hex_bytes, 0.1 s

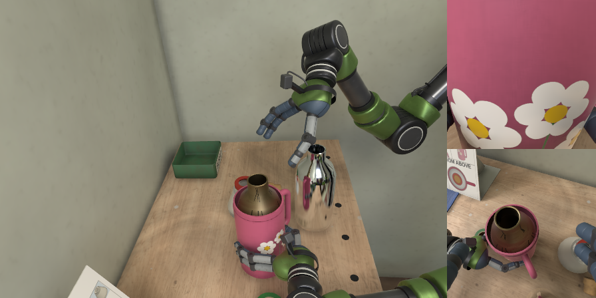R 74 378 584, -63 74 -23, -34 0 94, 110, tips 0 -64 146, 12 63 146, -12 63 147. L 23 607 540, -51 18 84, 85 0 52, 104, tips 0 59 146, 12 -62 146, -12 -62 146. Camera 686, -6 54 84, 99 11 0

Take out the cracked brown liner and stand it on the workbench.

80A7F17FF8148017F62068008008008008008008008008008008008008008008004B8800800800800800800800800800
